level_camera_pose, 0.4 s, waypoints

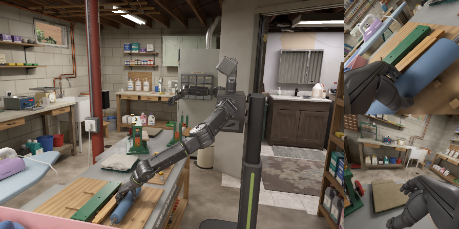R -14 355 2121, -42 88 -21, -56 -7 83, 64, tips 13 1 104, 18 77 106, 3 78 106, -10 78 102, -23 77 91. L -198 628 1013, 0 100 0, 97 0 -24, 41, tips 13 -12 105, 17 -66 105, 3 -66 105, -11 -67 102, -23 -65 92. Base. Camera 667, 0 20 98, 100 -2 0
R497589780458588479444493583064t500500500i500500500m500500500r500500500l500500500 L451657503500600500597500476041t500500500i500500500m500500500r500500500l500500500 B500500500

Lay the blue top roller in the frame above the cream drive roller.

Rl499503499 L451645503500600500597500476026t502463488i500523494m500510498r500505499l500501500
